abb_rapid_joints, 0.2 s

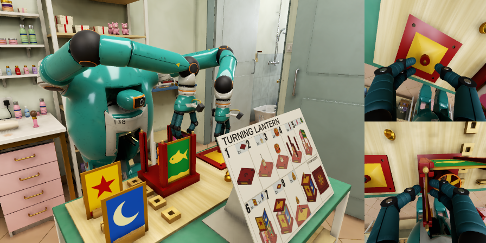R joints 119 25 -91 83 111 -80 168, 425 68 169, -2 -6 -100, 2 -100 6, 16, tips 0 -17 146, 12 16 146, -12 16 147. L joints 98 80 -95 116 -85 70 -14, 414 281 92, 0 0 -100, 37 -93 0, 38, tips 0 28 145, 12 -27 147, -12 -27 146. Torso joints 470. Base. Camera 1000 -416 459, -74 61 -30, 64 77 -1
T_ROB_R: MoveAbsJ [118.8,24.5,-91.2,83.4,110.6,-80.2,168.1], vmax, fine, tool0;
T_ROB_R: g_MoveTo 16.1;
T_ROB_R: Set_thumb [0.0,-17.3,145.5];
T_ROB_R: Set_index [11.5,15.9,146.3];
T_ROB_R: Set_middle [-11.5,16.1,147.1];
T_ROB_L: MoveAbsJ [98.0,80.3,-95.2,116.5,-85.2,69.7,-13.5], vmax, fine, tool0;
T_ROB_L: g_MoveTo 38.0;
T_ROB_L: Set_thumb [0.0,28.1,145.5];
T_ROB_L: Set_index [11.5,-26.7,146.6];
T_ROB_L: Set_middle [-11.5,-27.2,146.4];
Set_torso [469.8];
Set_base [0.0,0.0,0.0];

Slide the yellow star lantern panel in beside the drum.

T_ROB_R: MoveAbsJ [119.5,25.1,-90.4,83.3,111.3,-81.4,167.7], vmax, fine, tool0;
T_ROB_R: g_MoveTo 18.6;
T_ROB_R: Set_thumb [0.0,-19.3,145.5];
T_ROB_R: Set_index [11.5,17.9,146.3];
T_ROB_R: Set_middle [-11.5,18.1,146.1];
T_ROB_L: g_MoveTo 37.8;
T_ROB_L: Set_thumb [0.0,28.2,145.6];
T_ROB_L: Set_index [11.5,-26.6,146.6];
T_ROB_L: Set_middle [-11.5,-27.3,146.3];
Set_base [0.0,-0.1,0.0];
